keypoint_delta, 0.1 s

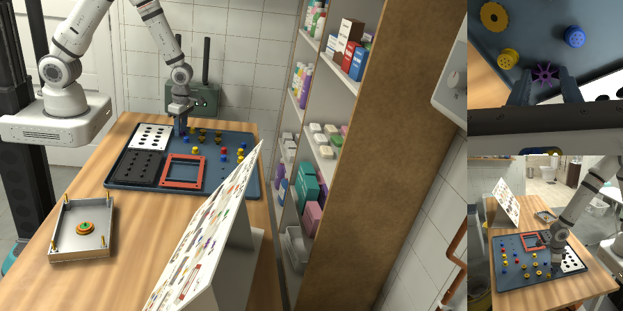R -144 594 1179, 0 100 0, -39 0 -92, 37. Base. Camera 614, 5 50 86, 99 -10 0

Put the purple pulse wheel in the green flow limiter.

R497465489499500495501500504
